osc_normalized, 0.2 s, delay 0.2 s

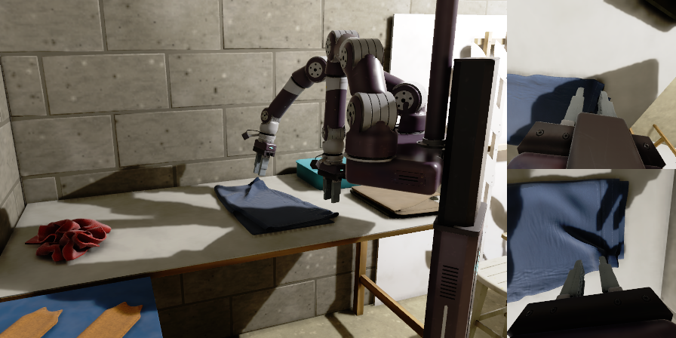R 601 -151 884, 13 19 -97, 86 -51 2, 29. L 253 -47 866, 0 0 -100, -88 47 0, 29. Base. Camera -250 1231 1342, 52 -81 -27, -85 -53 -2

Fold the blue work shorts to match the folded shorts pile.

[0.141, 0.010, -0.122, 0.092, -0.041, -0.057, 0.83, -0.015, 0.004, -0.099, 0.003, 0.007, -0.029, 0.82, 0.000, 0.000, 0.000]
